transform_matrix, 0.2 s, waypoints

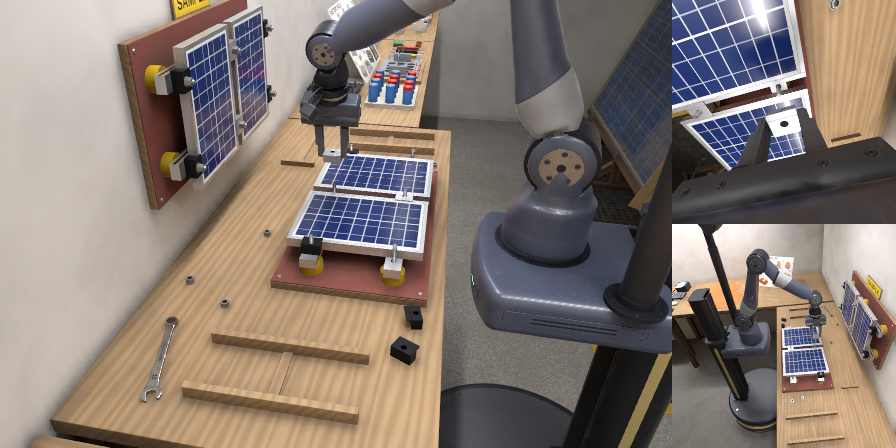R 473 -117 166, 1 -21 -98, 100 4 0, 36. Base. Camera 258 873 604, 17 -84 -52, -98 -21 1
matrix: -0.041 0.999 0.013 0.473 0.978 0.043 -0.206 -0.117 -0.206 0.004 -0.978 0.166; gripper: 0.036
base: 0.000 0.000 0.000

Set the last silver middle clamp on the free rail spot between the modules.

matrix: -0.009 1.000 0.008 0.471 0.978 0.010 -0.206 -0.116 -0.206 0.006 -0.979 0.168; gripper: 0.028
base: 0.001 0.000 0.000
